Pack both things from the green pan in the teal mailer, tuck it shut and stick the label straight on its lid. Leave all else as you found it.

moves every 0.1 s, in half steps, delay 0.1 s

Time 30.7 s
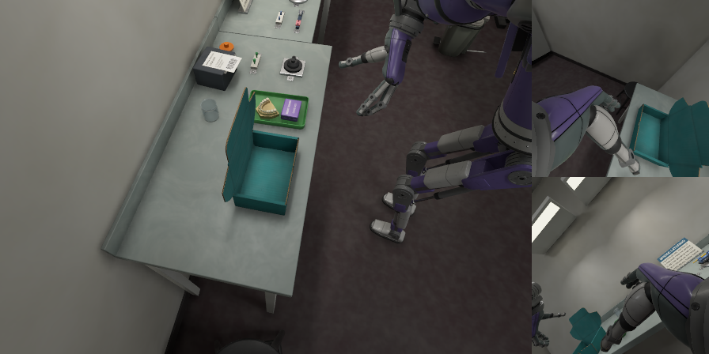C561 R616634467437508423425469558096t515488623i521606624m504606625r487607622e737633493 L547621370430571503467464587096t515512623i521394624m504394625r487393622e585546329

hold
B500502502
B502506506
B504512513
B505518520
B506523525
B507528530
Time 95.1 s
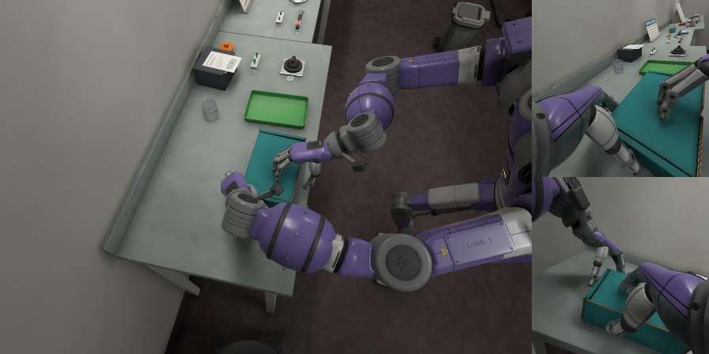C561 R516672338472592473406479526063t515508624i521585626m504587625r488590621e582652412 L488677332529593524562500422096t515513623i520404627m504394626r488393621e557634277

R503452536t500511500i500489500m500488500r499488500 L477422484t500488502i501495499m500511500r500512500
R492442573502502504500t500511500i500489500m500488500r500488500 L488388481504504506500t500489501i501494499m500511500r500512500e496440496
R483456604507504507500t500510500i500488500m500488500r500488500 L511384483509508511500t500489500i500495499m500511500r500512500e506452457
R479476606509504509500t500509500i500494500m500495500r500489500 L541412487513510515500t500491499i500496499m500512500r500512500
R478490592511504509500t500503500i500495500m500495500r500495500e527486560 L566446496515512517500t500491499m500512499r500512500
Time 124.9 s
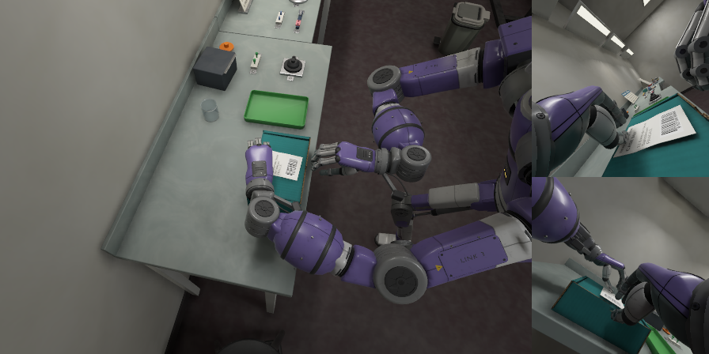C561 R534669345431571512430429513020t515529625i521564625m504564626r488565622e587661411 L496668356495574567506568427013t515467623i521439626m504439625r487438622e563652275

Lt498521503
hold
R498504498
R498520496 Lt498520503
R496540494
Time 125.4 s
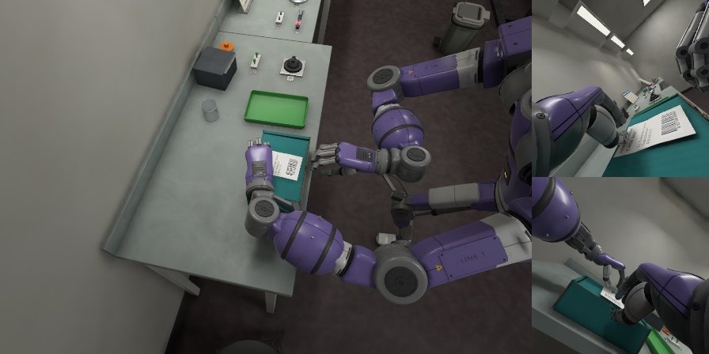C561 R534670345430571513431429513020t515529625i521564625m504564626r488565622e587661411 L496668356495574567506568427013t515467624i521439626m504439625r487438622e563652275

R494550495e508516497
R490544495e506510498
R488534499
R486524501
hold
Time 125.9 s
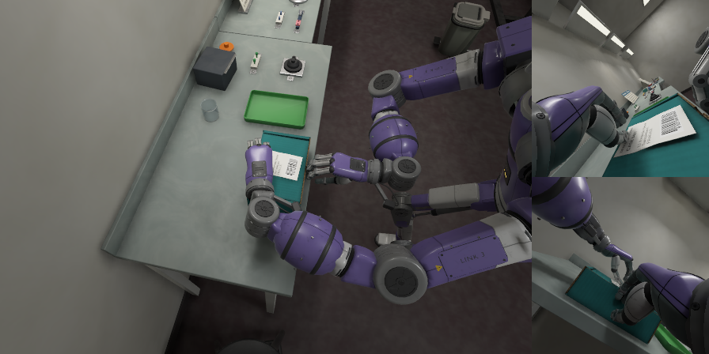C561 R531680344431571513430429513020t515529625i521564625m504564626r488565622e589664410 L496668356495574567506568426013t515467624i521439626m504439625r487438622e563652275

R494504501
hold
hold
Rm501501500 L504514496
L510514495
L521514492
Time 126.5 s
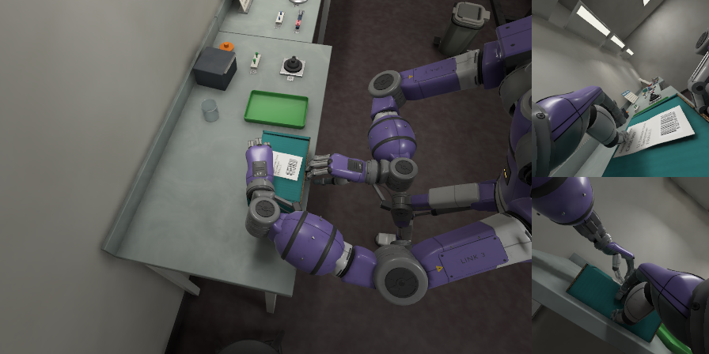C561 R531680344430571513430429513019t515529625i521564625m504563625r488565622e589664410 L497668355495574567506568426013t514467624i521439626m504439625r487438622e563652275

Rm500502500 L531514491
L539516489t503520502
Rm500503501 L543516490
L546516492t506519502
L546516492t507519503
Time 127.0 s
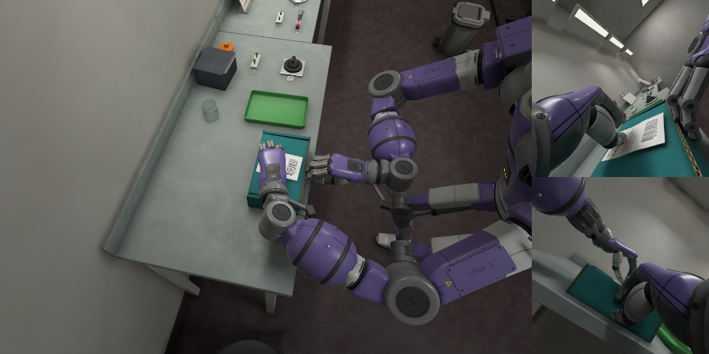C561 R531680344430571513430429513019t515529625i521564625m504563624r488565622e589664410 L505668353494574567506567426014t510468623i521439626m504439625r487438622e568655267

L546516492t509519503e525506460
Rm499503501 L546516492t509518503
L544516492t509517503
Rm499504501 L540516493t508516502
L530516496
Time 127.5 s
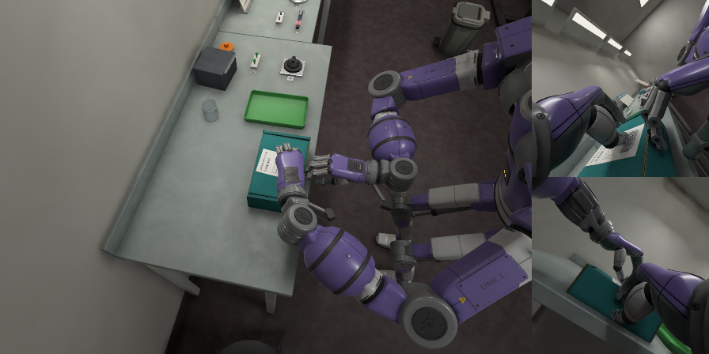C561 R531680344430571513430429513019t515529625i521564625m504563625r488565622e589665410 L516668351494574567506567426015t515469624i521439626m504439625r487438622e574656256

Rm500504502 L520514498t506516502
hold
L506514499t504515503
hold
hold
